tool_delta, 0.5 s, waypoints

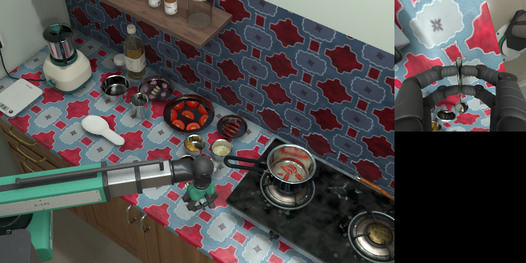R 7 1598 970, -4 100 7, -89 0 -46, 3, tips 19 -10 130, 18 9 130, -18 8 130, -18 -8 130. Camera 2481, 0 78 63, 100 0 0

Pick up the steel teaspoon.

R494499487501501498497t500503498i500495497m500496498r500504497
